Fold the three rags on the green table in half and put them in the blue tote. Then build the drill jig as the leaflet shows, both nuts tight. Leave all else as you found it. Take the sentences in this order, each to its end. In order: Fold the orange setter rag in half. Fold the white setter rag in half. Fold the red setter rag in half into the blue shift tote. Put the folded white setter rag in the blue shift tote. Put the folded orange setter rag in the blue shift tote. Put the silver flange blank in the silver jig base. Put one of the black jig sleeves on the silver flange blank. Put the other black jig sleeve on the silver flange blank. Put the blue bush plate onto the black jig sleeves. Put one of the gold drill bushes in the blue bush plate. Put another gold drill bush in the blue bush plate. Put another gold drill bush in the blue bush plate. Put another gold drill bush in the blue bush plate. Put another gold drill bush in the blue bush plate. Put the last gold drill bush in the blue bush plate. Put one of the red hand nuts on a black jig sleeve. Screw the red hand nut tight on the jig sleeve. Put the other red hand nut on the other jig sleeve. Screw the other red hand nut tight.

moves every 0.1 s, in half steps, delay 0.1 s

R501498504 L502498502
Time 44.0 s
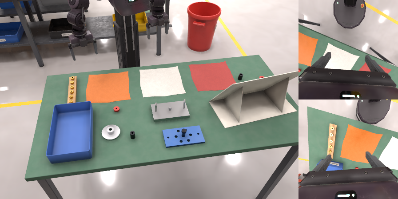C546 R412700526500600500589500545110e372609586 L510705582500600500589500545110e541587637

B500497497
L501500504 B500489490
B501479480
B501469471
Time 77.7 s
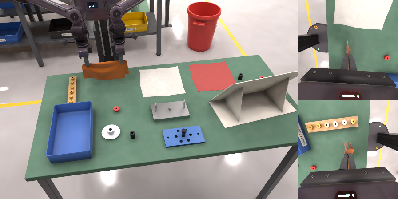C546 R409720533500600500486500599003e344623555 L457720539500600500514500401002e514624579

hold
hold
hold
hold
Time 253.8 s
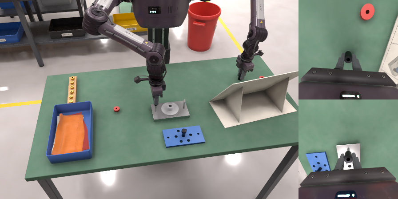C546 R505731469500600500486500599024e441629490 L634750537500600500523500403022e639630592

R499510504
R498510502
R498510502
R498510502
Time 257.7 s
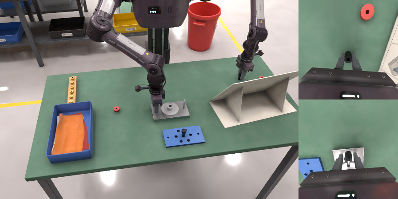C546 R505744469500600500486500599033e444637490 L634750537500600500523500403022e639630593

R495448503 L494446501
R493436503500502500500 L486432499
R491428504500504500500 L476420497e488498530
R474438507500506500500 L457426491500502500500e492504519
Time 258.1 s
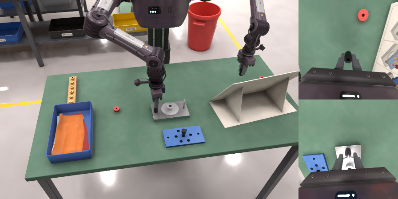C546 R504734469500600500487500599033e441632490 L633739537500600500523500403022e636628599

R449460508500512500500 L436444483e506504493
R431478510502516500500 L421460476e517506469
R418488512502516500500 L414474472500502500500
R412492513500518500500 L412482472
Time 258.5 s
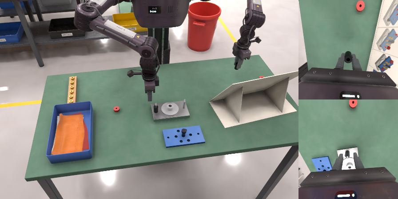C546 R495724471500600500495500600033e430626493 L620726533500600500522500402022e636629599

R409496514500518500500e427490538 L413488474500502500500
R407498516500518500500 L415490475
R409500518500520500500 L418492473500502502500
R409500518500520500500 L420492471
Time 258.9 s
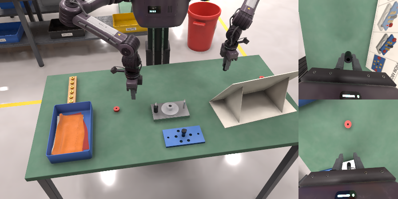C546 R475723473500600500509500600033e413624501 L602723526501600500520500402022e642629583

R407500516500520500500 L424492470500502500500
R407500516500520500500 L428494471
R407502518500520500500 L431496469500502500500
R408500520500520500500e457498563 L433496468
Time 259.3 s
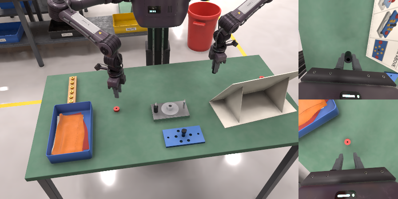C546 R455723476500600500524500597033e398625515 L585722519500600500519500402022e643630558

R408500520500520500500 L437496469500502502500e468496399
R410498518500520500500 L441496468e462492406
R410500520500520500500e469508563 L443498468500502500500e457498412
R410500520500520500500 L444498466500502500500e453496419
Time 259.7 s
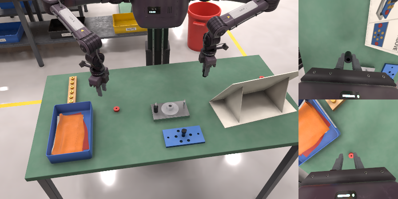C546 R434723480501600500539500592033e388626530 L571722511500600500518500402022e636630535

R410500520500520502500 L442498464e447482420
R410504520502520502500 L443500458498502500500e443482427
R410502518500520500500 L445498452e438482432
R414504519500520500500 L447498442500502502500e437476440
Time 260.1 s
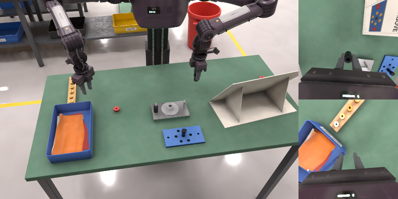C546 R414724484500600500553500585033e383628545 L558722503500600500516500401022e625627518

R419506518500518502500 L450498433500504502500
R430512514500514502500 L456500424
R444520513500510502500 L463506421
R459532510500508500500 L471510431
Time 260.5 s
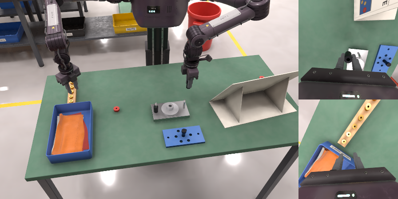C546 R396726487500600500564500577033e381629554 L547722488500600500514500401022e612625506

R472546507500506500500 L481516451500502500500
R484544507 L490518471
R497534505 L497514487
R502520502 L500508498
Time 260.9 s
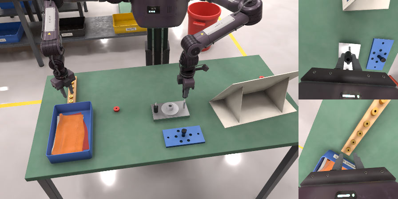C546 R389735488501600501567499574033e381630553 L541725475500600501513501401022e604627501

R502506502
hold
hold
hold
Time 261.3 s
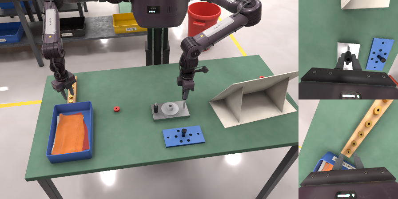C546 R389738488500600500567500574033e381630551 L541727475500600500513500401022e604627501

hold
R504498501 L504498501
R508496502 L505500503
L505500503
hold
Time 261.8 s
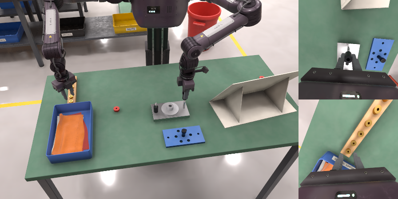C546 R389738488500600500567500574033e381630551 L542727475500600500513500401022e604627501

R502498502
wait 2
L504502503
L504506501498498500500
L504508501
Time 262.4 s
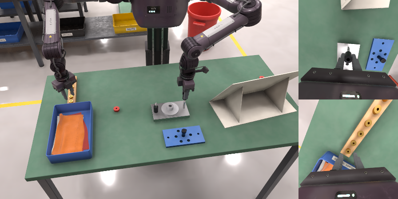C546 R389738488500600500567500574033e381630551 L542727475500600500513500401022e604628501

L502510502500500500500
L502510502
L502510502
L502510502
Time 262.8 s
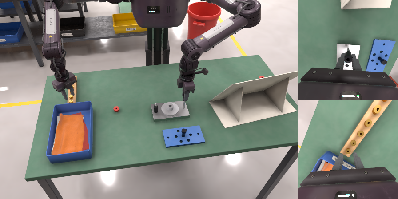C546 R389738488500600500567500574033e381630551 L542730475500600500514500401022e604629500

L502508502
L502508500
L502510500
L502510502
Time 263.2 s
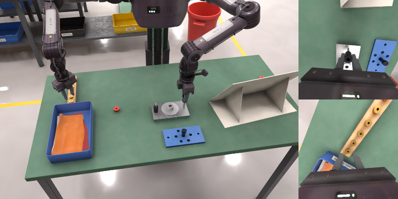C546 R389738488500600500567500574033e381630551 L542732475500600500514500401022e603630500

L502510502
L504510503
L504508503e495498497
L502508502
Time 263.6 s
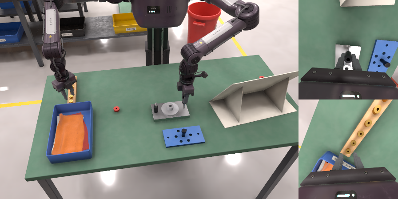C546 R389738488500600500567500574033e381630551 L542735474500600500514500401022e603632500

L500508502
L502510502
L504510503
L502510502
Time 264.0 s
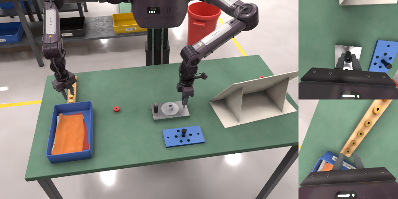C546 R389738488500600500567500574033e381630552 L542737474500600500514500401022e602632500

L502510502
L502510502
L502508502
L504508503
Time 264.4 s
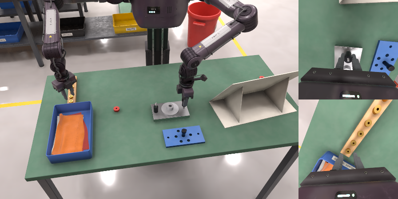C546 R389738488500600500567500574033e381630552 L542740475500600500514500401022e601634499

L504510503
L502510502
L500510502
L502510502
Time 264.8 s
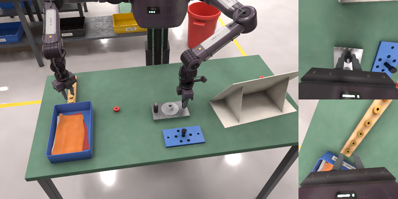C546 R389738488500600500567500574033e381630552 L542742475500600500514500401022e601635499

L502508502
L502508502
L502510502
hold
